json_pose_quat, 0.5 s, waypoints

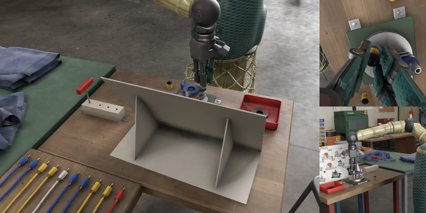R 724 82 116, 0 0 -100, 85 -53 0, 17. Camera 1534 289 658, -71 -34 -62, -38 92 -7
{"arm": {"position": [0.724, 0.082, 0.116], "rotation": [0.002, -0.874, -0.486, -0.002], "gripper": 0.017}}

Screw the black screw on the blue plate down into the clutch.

{"arm": {"position": [0.723, 0.082, 0.116], "rotation": [-0.002, -1.000, 0.026, -0.002], "gripper": 0.000}}
